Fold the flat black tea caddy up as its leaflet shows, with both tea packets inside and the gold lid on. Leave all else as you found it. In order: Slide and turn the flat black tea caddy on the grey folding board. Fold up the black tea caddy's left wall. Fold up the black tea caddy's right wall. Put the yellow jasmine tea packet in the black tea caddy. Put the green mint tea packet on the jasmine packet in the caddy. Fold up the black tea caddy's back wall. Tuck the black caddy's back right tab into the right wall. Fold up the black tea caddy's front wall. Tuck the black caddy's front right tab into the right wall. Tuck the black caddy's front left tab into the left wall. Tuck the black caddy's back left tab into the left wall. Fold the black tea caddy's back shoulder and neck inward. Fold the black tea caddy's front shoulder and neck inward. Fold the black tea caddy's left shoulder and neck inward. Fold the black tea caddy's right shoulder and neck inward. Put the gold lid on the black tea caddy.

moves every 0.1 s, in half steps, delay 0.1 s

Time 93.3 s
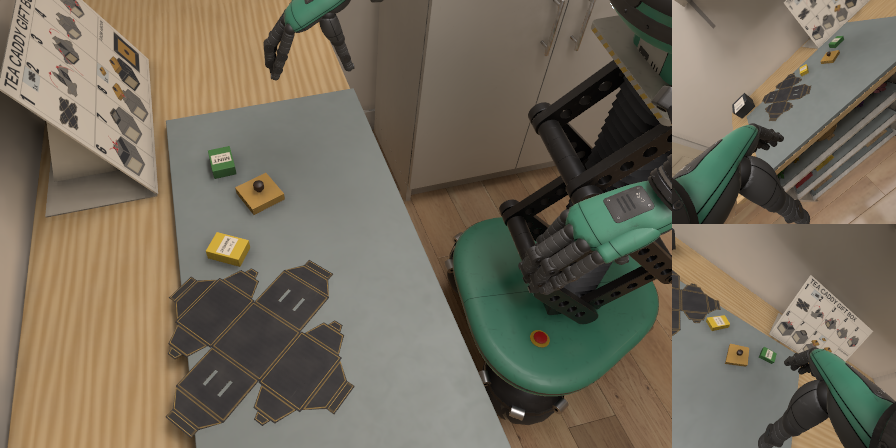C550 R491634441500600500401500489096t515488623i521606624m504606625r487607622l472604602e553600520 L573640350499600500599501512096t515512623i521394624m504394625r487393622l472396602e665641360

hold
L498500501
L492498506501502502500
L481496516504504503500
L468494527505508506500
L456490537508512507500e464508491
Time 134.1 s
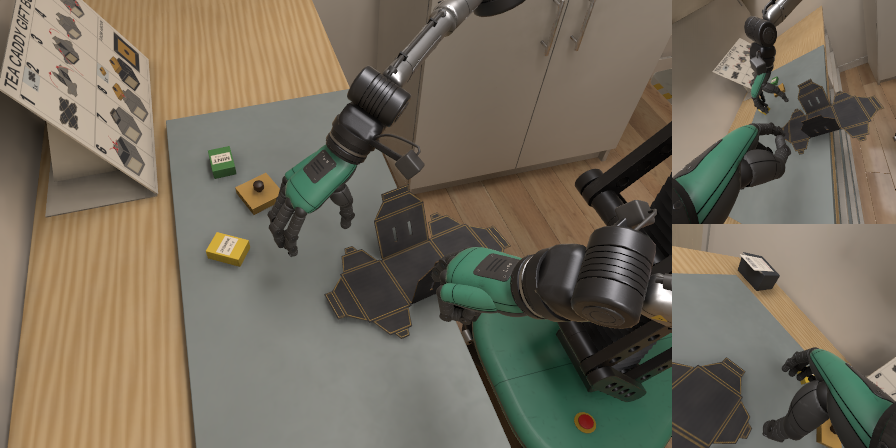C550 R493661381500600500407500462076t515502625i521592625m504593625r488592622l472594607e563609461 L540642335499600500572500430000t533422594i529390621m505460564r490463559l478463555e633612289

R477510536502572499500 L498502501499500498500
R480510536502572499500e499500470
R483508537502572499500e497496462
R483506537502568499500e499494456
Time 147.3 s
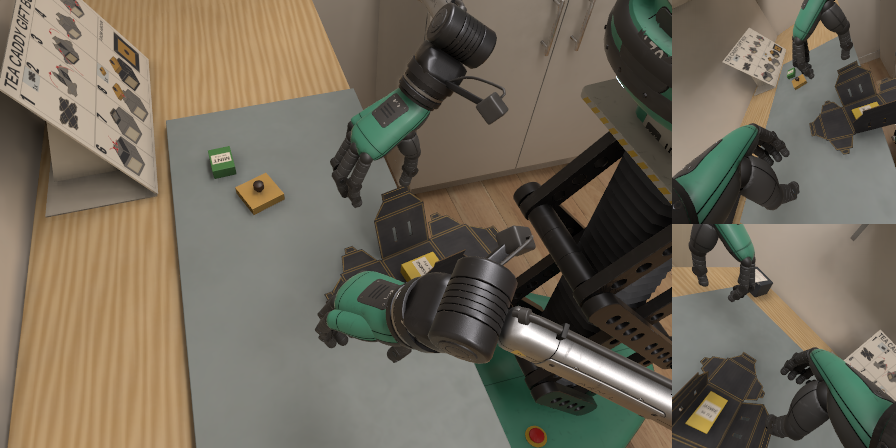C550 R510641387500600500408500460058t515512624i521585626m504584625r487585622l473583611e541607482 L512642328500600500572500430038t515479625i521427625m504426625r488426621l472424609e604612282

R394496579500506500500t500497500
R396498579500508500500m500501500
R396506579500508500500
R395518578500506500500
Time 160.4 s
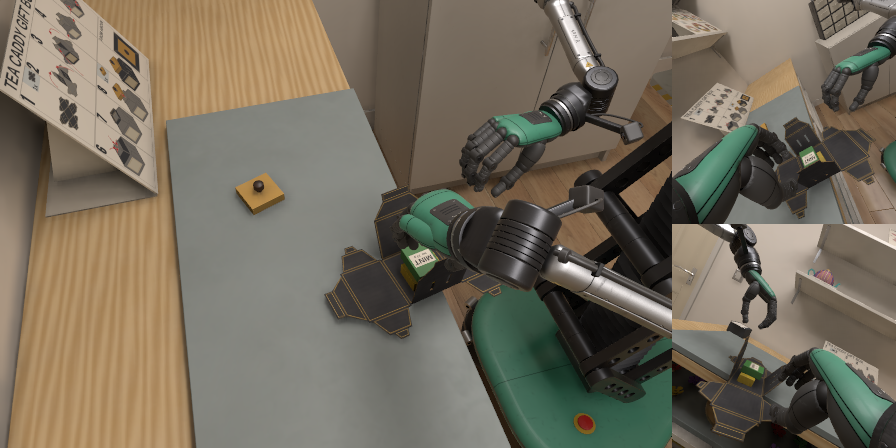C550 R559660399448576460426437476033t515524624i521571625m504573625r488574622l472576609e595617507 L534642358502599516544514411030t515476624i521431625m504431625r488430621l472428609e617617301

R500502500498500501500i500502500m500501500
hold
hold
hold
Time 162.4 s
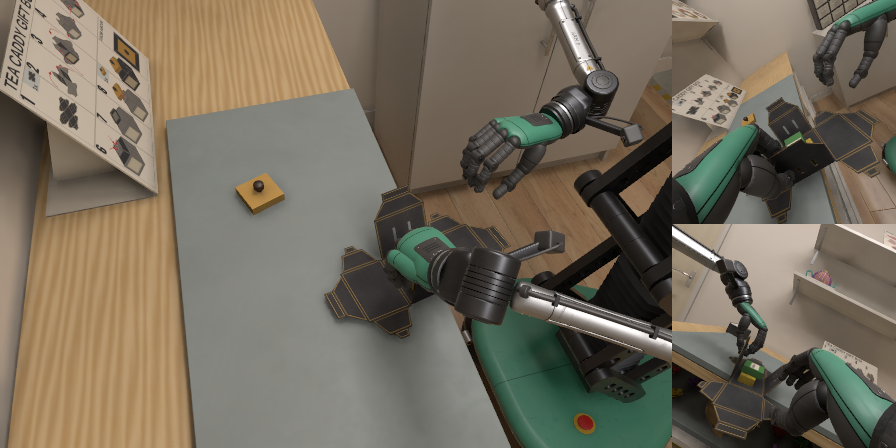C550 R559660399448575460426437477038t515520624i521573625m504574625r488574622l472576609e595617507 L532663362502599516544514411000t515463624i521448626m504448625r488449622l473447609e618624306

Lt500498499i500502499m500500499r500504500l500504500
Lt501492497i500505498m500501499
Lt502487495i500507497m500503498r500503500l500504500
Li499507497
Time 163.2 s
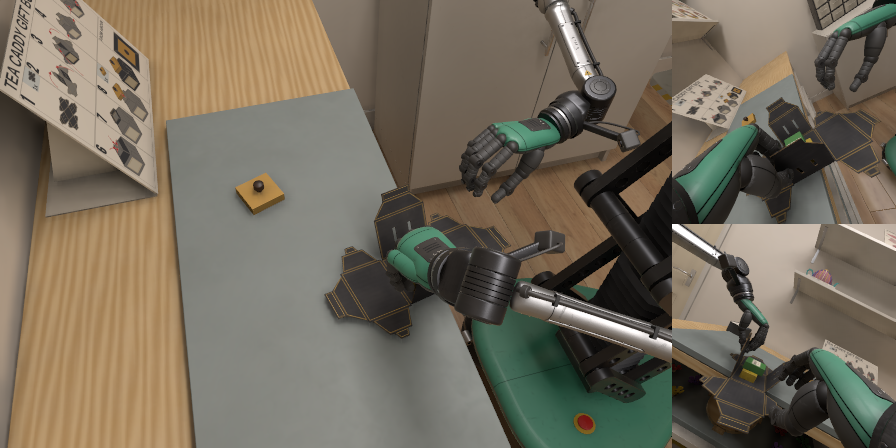C550 R559667400448575460426437477038t515520624i521573625m504574625r488574622l472576609e596619506 L532663362502599516544514411000t515460623i521449625m505448625r488453622l472451610e618624306

R502580481t500501500i500499500e500538464
R505548455t500505500i500497500e493544450
R504512436t500499500i499500500m500499500e490542447
R503472452500498496500i500501500e490516474
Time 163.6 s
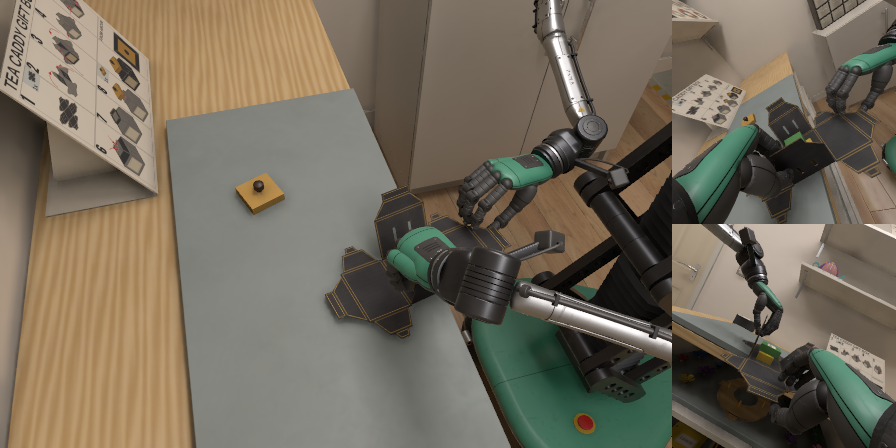C550 R560678392448575459426437477033t515524624i521571625m504573625r488573622l472575609e596628497 L532663362502599516544514411000t515460623i521449625m504448625r488453622l472451610e618624306

R497442479498496487500t500498500i500501500m500499500r500499500e484482508
R480422490502490472500i500499500e468456525
R460418482505484460500t500502500i500498500m500498500r500497500l500497500e449444518
R448432470505478451500t500502500i500499500m500500501r500495500l500495500e437440508
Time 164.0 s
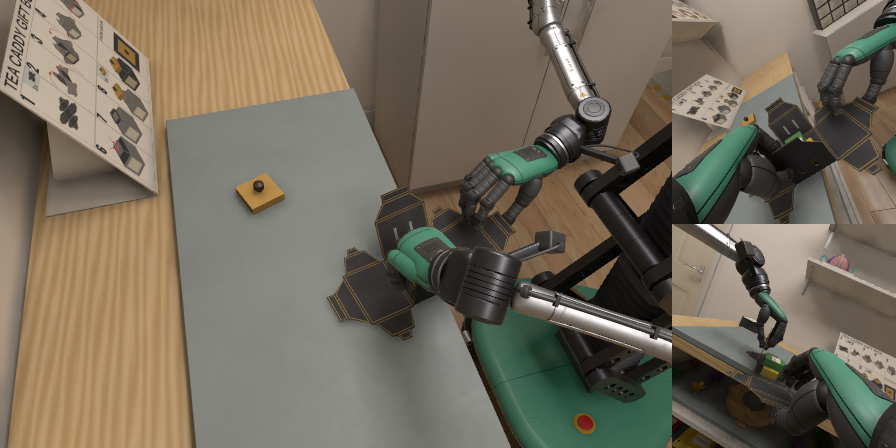C550 R556665387464583458418451471035t515521624i521571625m504572625r488572622l472574609e589621499 L532663362502599516544514411000t515460623i521449625m504448625r488453622l472451610e618624306

R443454465503478447500t501507500i500498500m500499500e435440494
R442480464503478447500t501511498i500496499m500498499e435444481
R444498463505476451500i500496499
R454514469508478456500t501510497i500495499m500498499
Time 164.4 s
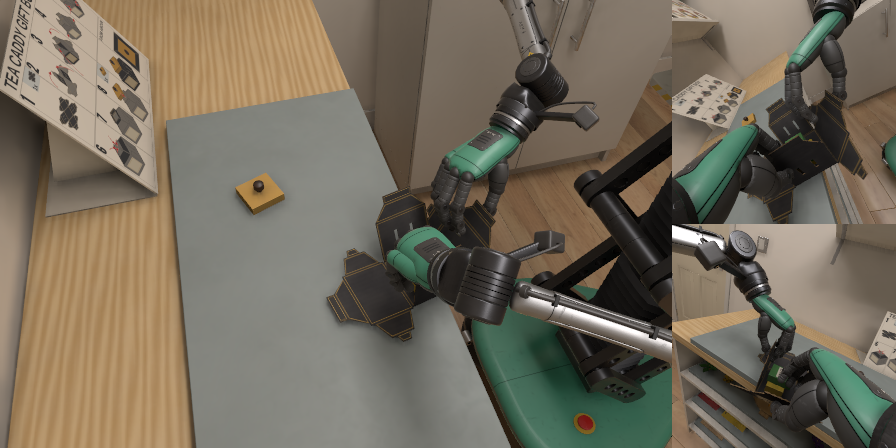C550 R546660380503591458412483456023t516530623i521567624m504570624r488567622l472570609e576610495 L531663361502599516544514411000t515460623i521449625m504448625r488453622l472451610e618623306

R467524478511482463500t500504499i500498500
R485522492509490478500t500504499i500498500
R498512501t500499500i500501500
Rt500502499i500499499
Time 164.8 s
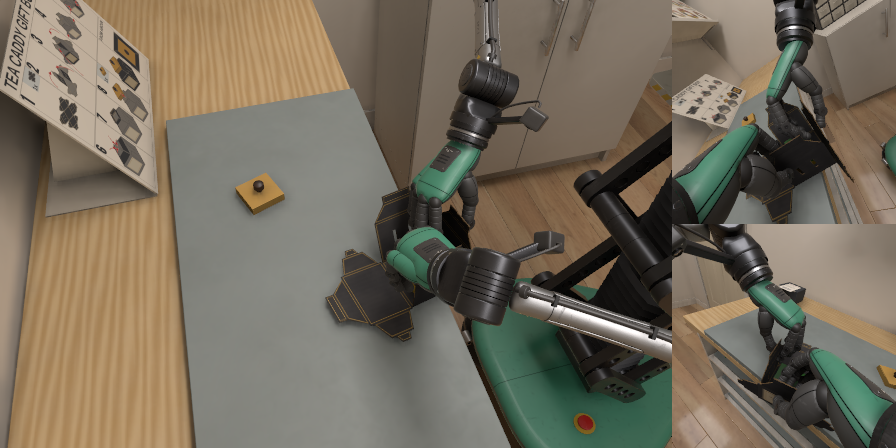C550 R543663377522591464414500448017t516535622i521565624m504569624r488567622l472570609e570606490 L531663361502599516544514411000t515460623i521449625m504448625r488453622l472451610e618624306

R504502503t500503499m500499500
Rt500507499i500495500m500496500r500498500l500498500
Ri500496500m500496500r500496500l500496500
Rt500505499i500496500m500496500r500496500l500495500
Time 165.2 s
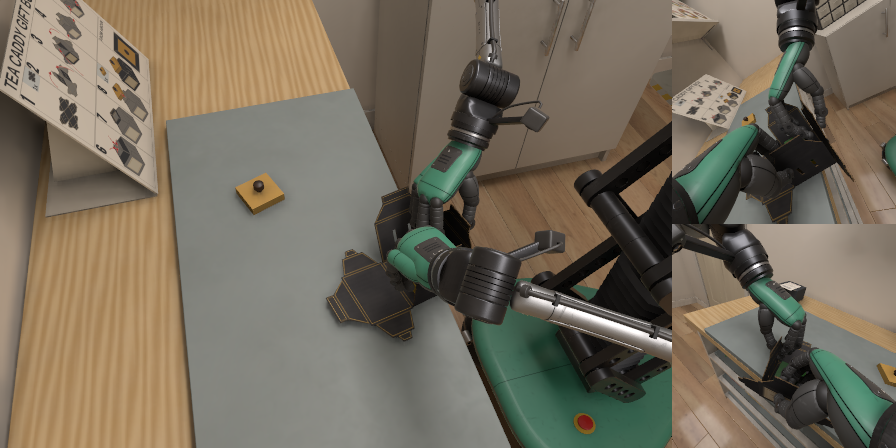C550 R543663377521591464414500449010t516539621i521561624m504566624r488566622l472568609e571606490 L531663362502599516544514411000t515460623i521449625m504448625r488453622l473451610e618624306

Rt500505499i500496499m500496500r500495500l501495500
Ri500496499m500496499r500496500l501496500
Rt500504499r500496500l500497500
Rt500504499i500497500m500497500r500497500l500497500
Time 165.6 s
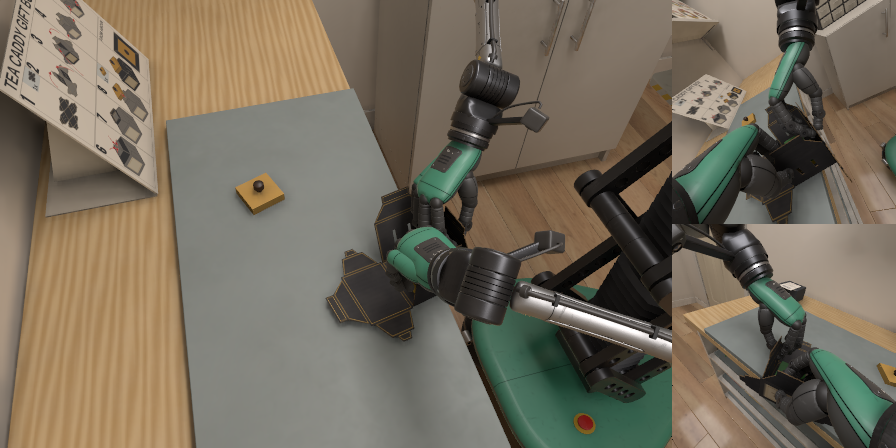C550 R543663377521591464414500449002t516543620i521558623m504561623r488560622l473562609e571606490 L532663362502599516544514411000t515460623i521449625m504448625r488453622l472451610e618624306

R499500498500502500500 L497500499
R490500494500508500500i500497499m500498500r500498500l500498500 L486498498500508500500
R480500490500514500500t501505499i500496499m500498500r500498500l500498500 L471498496500514500500t502486495m500506497
R472500487500518500500m500498500l500498500 L462498494500518500500
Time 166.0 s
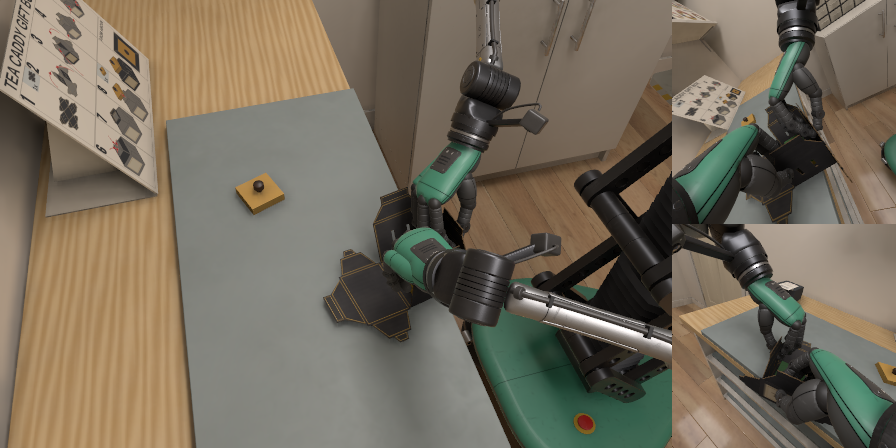C550 R541663376520591463412500453000t516543621i521557623m504559624r488558622l472560609e570608489 L529663361502599516540514409000t515460623i521449625m504448625r488453622l473451610e615622308

R471500485500518500500i499496499m500498500r500498500 L462500494500518500500
R472500485500518500500t500505498i499494498l500498500 L463498493500518500500
R478500486500518500500t500506498m500498500r500498500 L469498495500516500500
R485500492500512500500i500494499 L479498497500512500500
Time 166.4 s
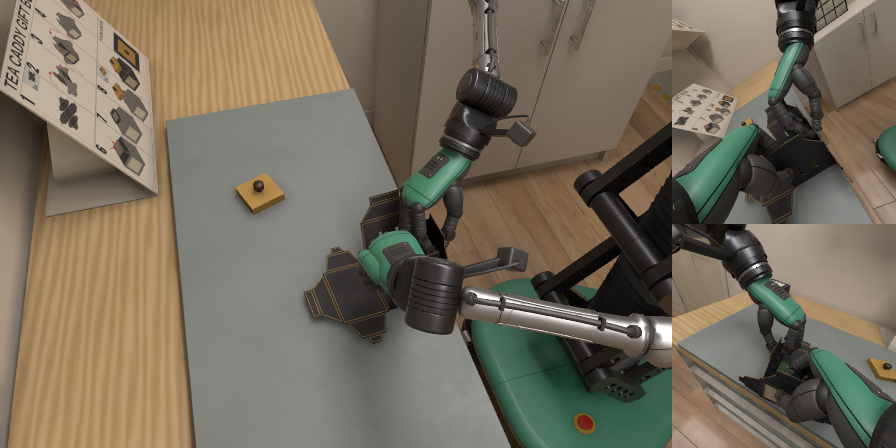C550 R535663373515591461406500465000t516544621i520557624m504557624r488556622l472557609e569610484 L521663360505599516528514405000t515460624i521449625m503449625r488453622l473451610e605618315

Rl500499500
Rt501508497m500498499r500498500l500499500 L497498499
Ri500493498l500498500 L500498500
Rm500498499r500497499
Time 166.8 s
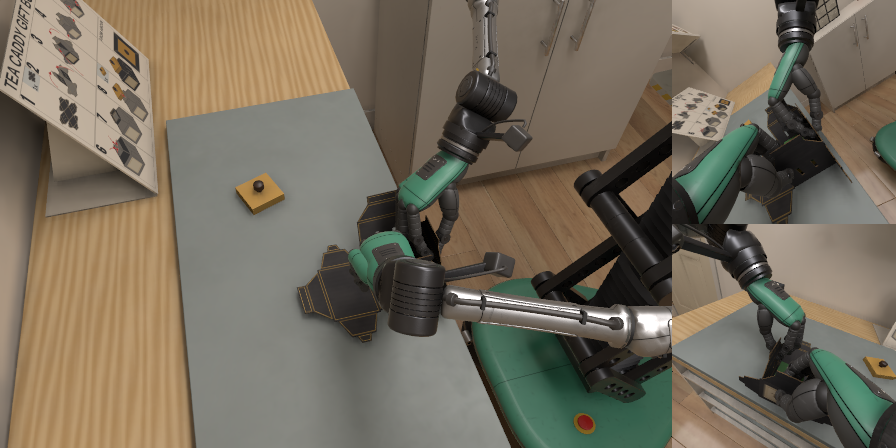C550 R535663373514591460406500467000t516544621i521556625m504556624r488555622l472556609e569611484 L520663360505599515526514404000t515460624i521449625m503449625r488453622l473451610e603616317

hold
Rt500509497m500498500
hold
R503502501
Rt501510496i499493497m500498499l500499500
R503504501
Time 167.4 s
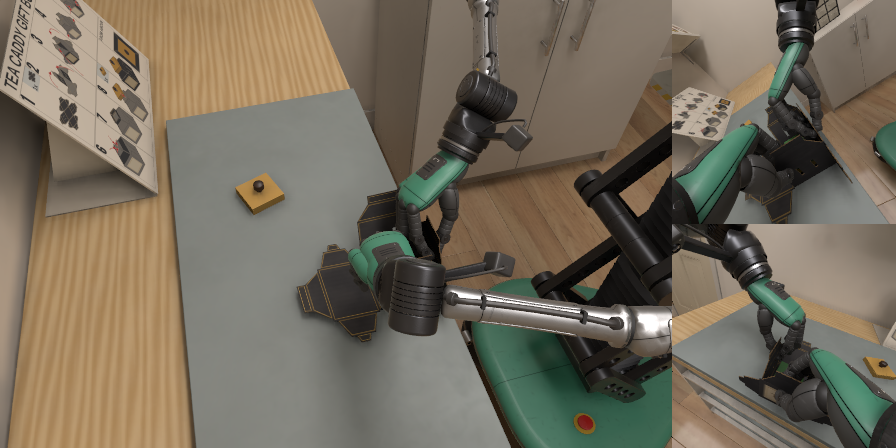C550 R535663373514591460406500467000t516543622i521556625m504556625r487554622l472555609e569611484 L520663360505599515526514404000t515460624i521449625m503449625r488453622l473451610e603617317

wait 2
Lt501490496i499507497m501504497
Lt500497499i500503499m500502499
Lt500501500i500499500m500499500r500499500
Lt500501500i500498500m500499500r500498500l500498500
Lt500501500i500498500m500498500r500497500l500497500
